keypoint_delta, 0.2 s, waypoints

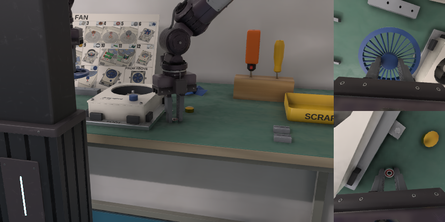R 21 324 946, 1 100 0, 91 0 41, 20. L -314 220 1113, 0 100 0, 100 0 -7, 37. Base. Camera 337, 0 31 95, 100 0 0

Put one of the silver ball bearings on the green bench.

R500501500485500494515500507 L500500499490499501509499500 B500500500
